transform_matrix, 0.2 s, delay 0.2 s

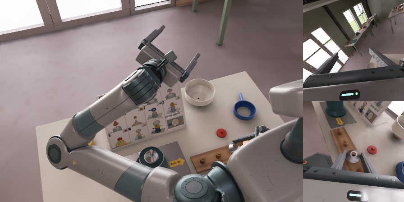R 389 -237 859, 45 54 -71, 76 -64 0, 57. L 506 51 1521, 61 -77 -21, -76 -49 -41, 128. Camera -117 435 2130, 58 -26 -77, -43 -90 -2
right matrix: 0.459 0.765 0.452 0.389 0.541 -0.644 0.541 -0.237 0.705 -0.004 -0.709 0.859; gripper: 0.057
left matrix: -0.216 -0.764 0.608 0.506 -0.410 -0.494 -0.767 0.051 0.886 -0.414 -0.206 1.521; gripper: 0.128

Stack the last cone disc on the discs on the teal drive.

right matrix: 0.480 0.738 0.474 0.410 0.522 -0.675 0.522 -0.160 0.705 -0.004 -0.709 0.918; gripper: 0.047
left matrix: -0.216 -0.764 0.608 0.506 -0.409 -0.495 -0.767 0.052 0.886 -0.415 -0.205 1.521
